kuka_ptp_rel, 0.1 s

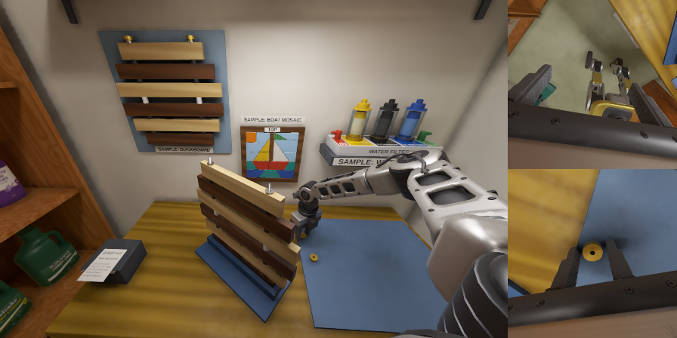R joints 83 64 -122 75 98 -52 13, 422 -465 23, 0 0 -100, -5 -100 0, 39. L joints 128 55 -89 113 -56 109 -116, 330 219 446, 0 0 -100, 0 -100 0, 110. Torso joints 480. Base. Head -32 29. Camera 117 -48 580, 74 -47 -48, -53 -85 0

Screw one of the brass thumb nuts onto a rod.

R: PTP_REL {A1 -0.05, A2 -0.07, A3 0.02, A4 -0.09, A5 0.07, A6 0.00, A7 -0.07}
R: GRIP(0.0)
